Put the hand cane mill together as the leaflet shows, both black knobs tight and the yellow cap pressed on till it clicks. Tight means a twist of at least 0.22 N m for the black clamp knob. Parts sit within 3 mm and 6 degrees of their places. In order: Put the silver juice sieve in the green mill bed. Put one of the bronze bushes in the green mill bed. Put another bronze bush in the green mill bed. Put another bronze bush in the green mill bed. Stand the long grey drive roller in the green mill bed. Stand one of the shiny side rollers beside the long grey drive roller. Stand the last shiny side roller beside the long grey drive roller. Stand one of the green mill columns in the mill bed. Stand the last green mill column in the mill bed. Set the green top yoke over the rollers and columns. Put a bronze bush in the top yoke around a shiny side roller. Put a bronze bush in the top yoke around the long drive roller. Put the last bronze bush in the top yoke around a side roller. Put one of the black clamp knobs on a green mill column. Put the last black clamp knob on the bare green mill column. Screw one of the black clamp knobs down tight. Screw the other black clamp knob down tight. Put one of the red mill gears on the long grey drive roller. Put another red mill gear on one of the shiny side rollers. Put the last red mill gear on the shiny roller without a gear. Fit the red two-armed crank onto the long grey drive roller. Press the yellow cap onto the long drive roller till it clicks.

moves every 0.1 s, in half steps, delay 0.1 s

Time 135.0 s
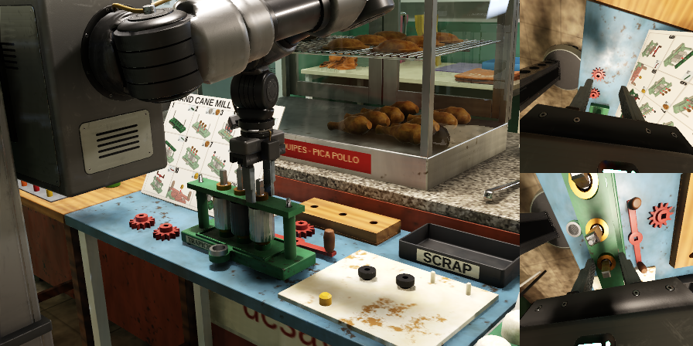C517 R492603543500600500570500572042e536505512 L411579615500600500569500572048e355491629

R500454500
R503442497500500500509
R527450481
R558470463
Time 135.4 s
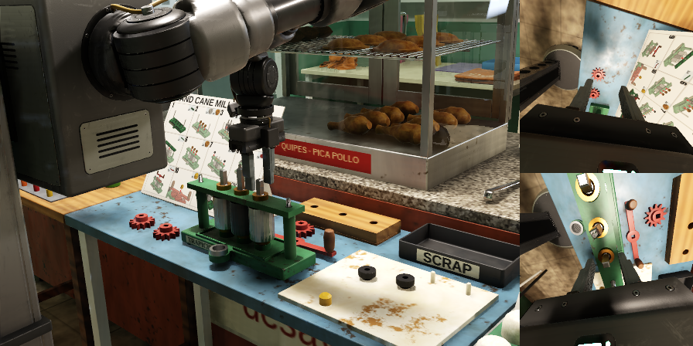C517 R492595543500600500570500572042e536499510 L411579615500600500569500572048e355491629

R584496449e551490417
R595512443
R595528443
R591540444
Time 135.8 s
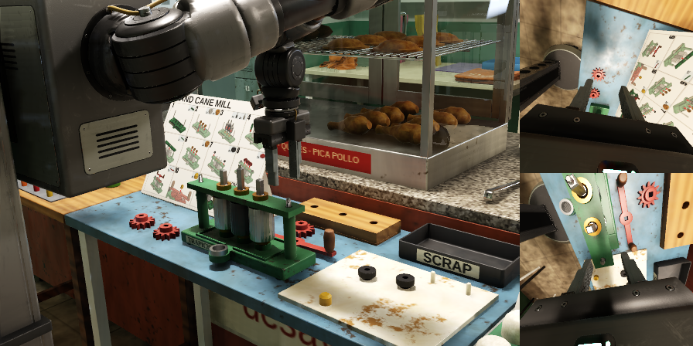C517 R507592534500600500570500572051e545496494 L411579615500600500569500572048e355491629

R586552447
R582560452
R576570455
R571576458e519548448
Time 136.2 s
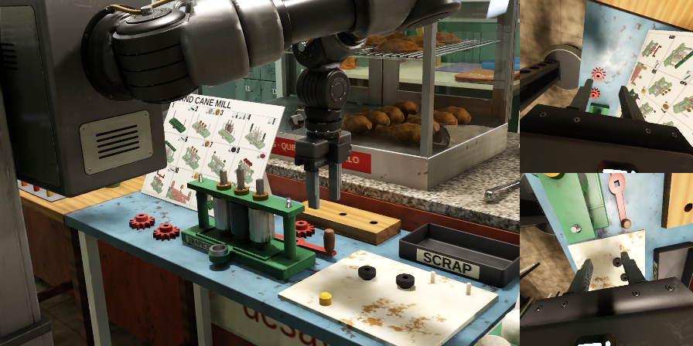C517 R525602523500600500570500572051e554505477 L410579615500600500569500572048e355491629

R561578463e514548457
R550574470e509546468
R537562476e506538478
R524548484
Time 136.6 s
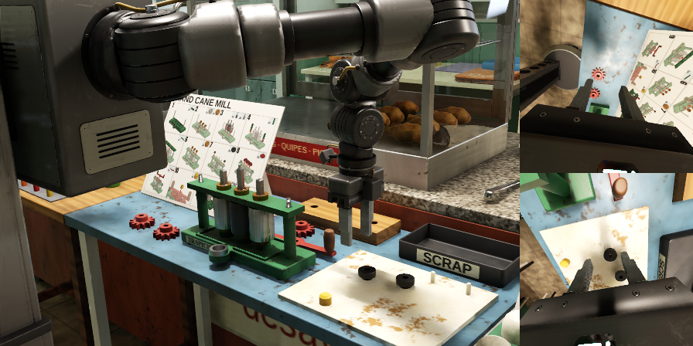C517 R537617516499600500570501572051e557515468 L411579615500600500569500572048e355491629

R514528491
R505510497
hold
hold
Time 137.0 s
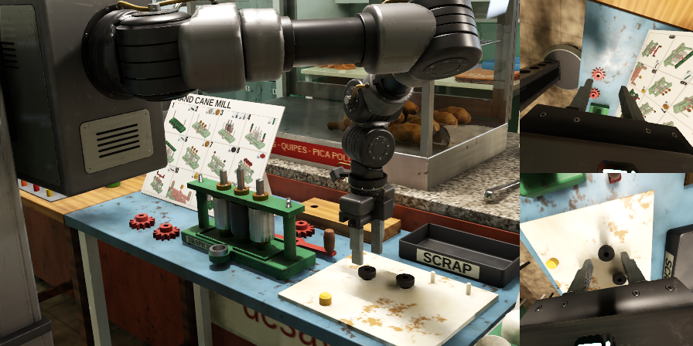C517 R541624513500600500570500572051e557519466 L411579615500600500569500572048e355491630

hold
R499516502
R499532502
R500538500
R500534500500500500491
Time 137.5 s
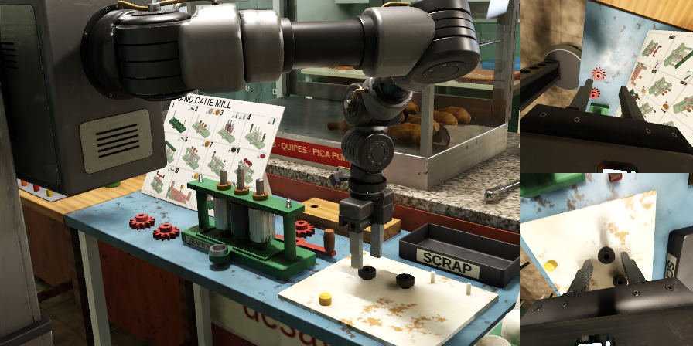C517 R541627514500600500570500572051e557521467 L411579615500600500569500572048e355491630

R500526500
R498516499
R500508500
hold
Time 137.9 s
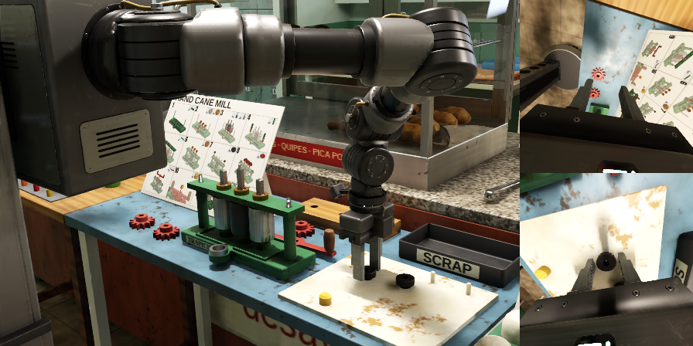C517 R541633513500600500570500572042e557525468 L411579615500600500569500572048e355491630

hold
R500498500500500500460
R498498499500500500460
R498500499500500500460
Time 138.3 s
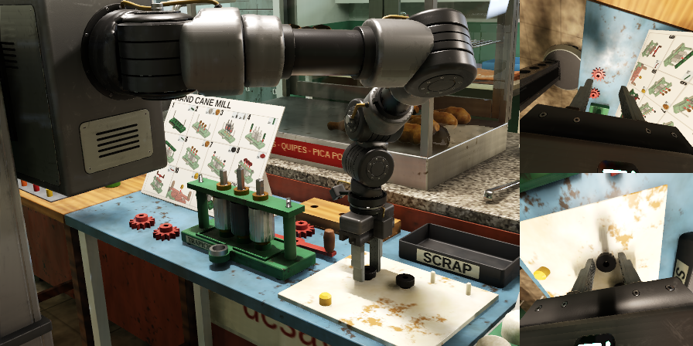C517 R541633514500600500570500572039e557525468 L411579615500600500569500572048e355491630

R500500500500500500467
hold
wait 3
R500490500
R497480500
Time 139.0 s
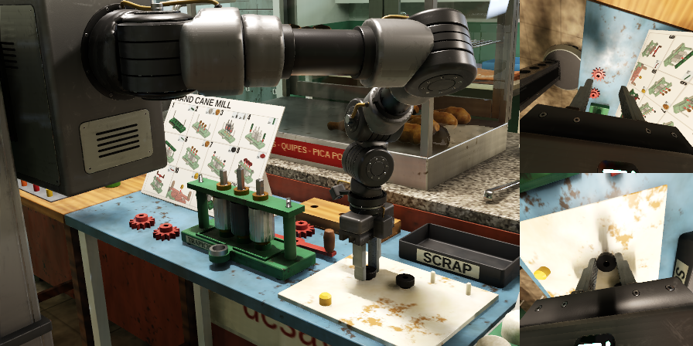C517 R541633514500600500570500572033e557525468 L411579615500600500569500572048e355491630

R489464506
R480448514
R468430525e496452523 Le500502500
R458418533e492444533
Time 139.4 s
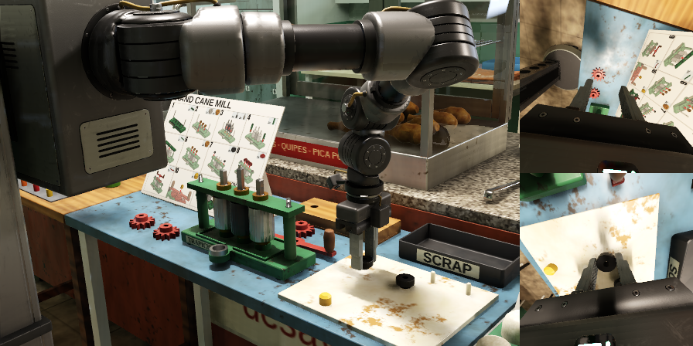C517 R539626515500600500570500572033e557521468 L411579615500600500569500572048e355491630

R447408539e489438540
R441408544e482438551
R438412547
R432416550
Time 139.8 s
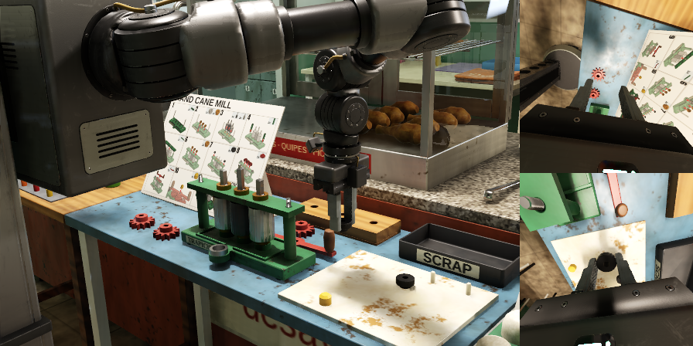C517 R529609522500600500570500572033e555509476 L411579615500600500569500572048e355491630

R427422553
R424428556
R420436561e450446576
R416442562
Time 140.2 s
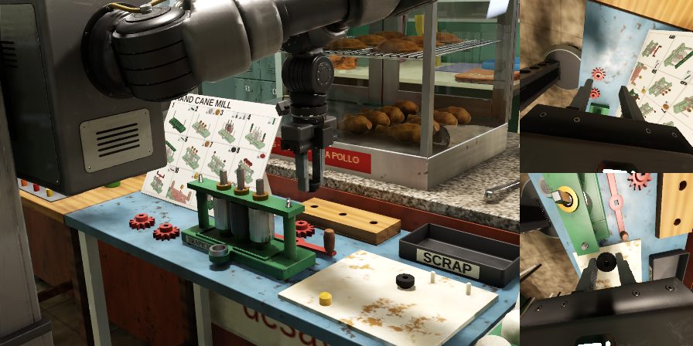C517 R515593533500600500570500572033e548498489 L411579615500600500569500572048e355491630

R412452564
R411460566
R408472569
R407484570
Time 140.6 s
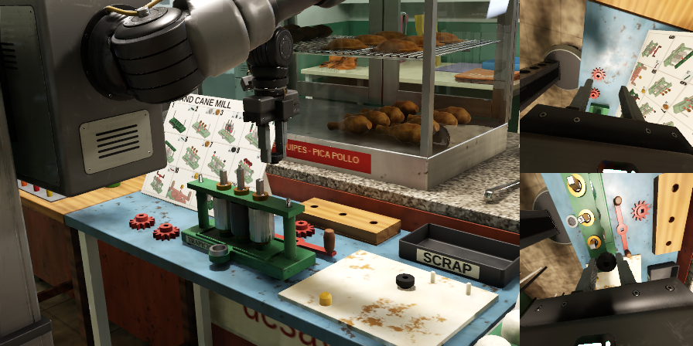C517 R497582546500600500570500572033e536490505 L410579615500600500569500572048e355492630

R404498570e420498582
R405510569e416506578
R408524569
R411536566
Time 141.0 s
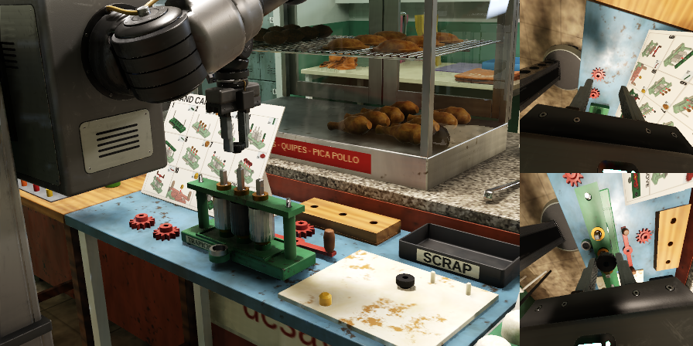C517 R478581560500600499570500572033e520490522 L411579615500600500569500572048e355491630

R424544556
R439550545
R460542531
R474532520
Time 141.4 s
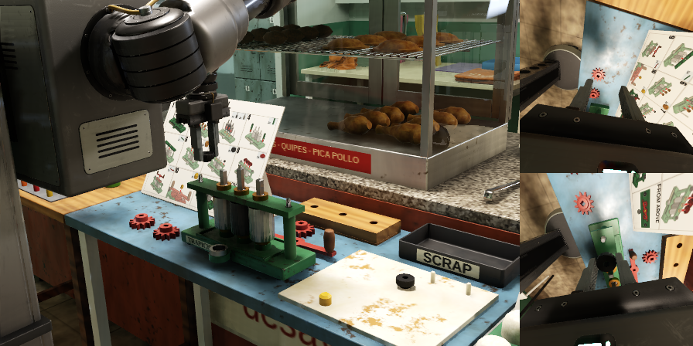C517 R462589572500600499570501572033e505497534 L410579615500600500569500572048e355492630

R488516511
hold
hold
hold
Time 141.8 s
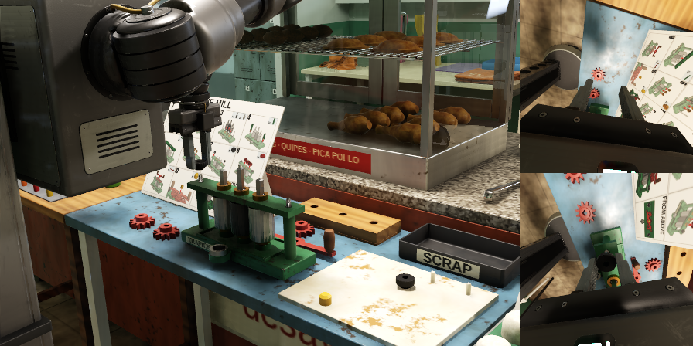C517 R459594575500600500570500572033e501501537 L411579615500600500569500572048e355492630

hold
R501506498
R501512498
R500514500
R500514500
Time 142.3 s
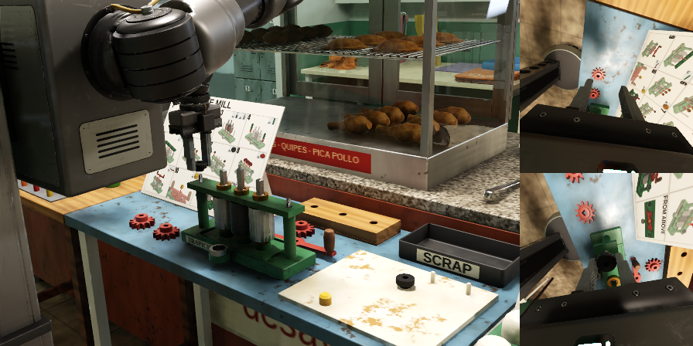C517 R459595575500600500570500572033e501502537 L410579615500600500569500572048e355492630

R500516500
R498518499
R498518499
R500514500
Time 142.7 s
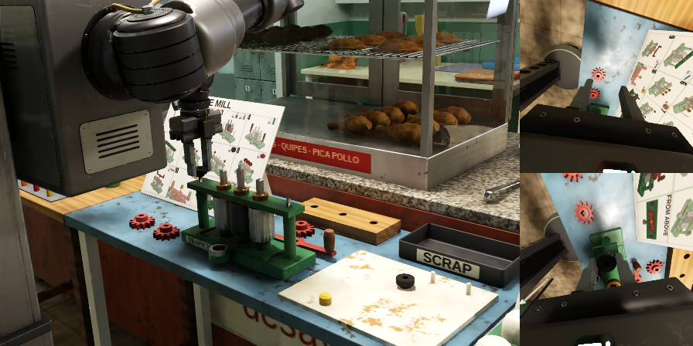C517 R459598575500600500570500572033e501504538 L411579615500600500569500572048e355492630

R501508498
hold
hold
hold
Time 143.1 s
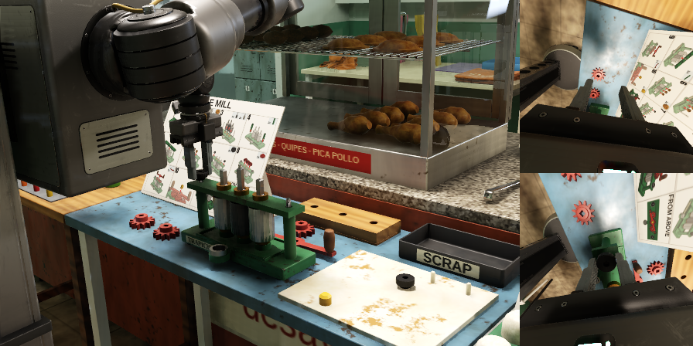C517 R459600575500600500570500572033e501505538 L410579615500600500569500572048e355492630

R500500500
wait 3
R500500500500500500514
R500500500500500500510
hold
hold
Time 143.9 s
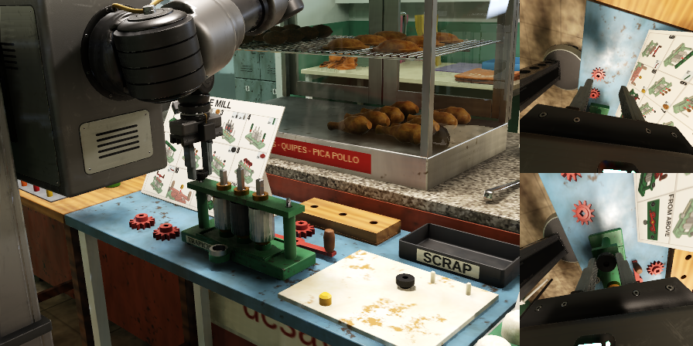C517 R459600575500600500570500572041e501505538 L411579615500600500569500572048e355492630

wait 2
R501494498
R500482497
R505468494500498500508 L507498495500502500503
R520456483500492500500 L521494482
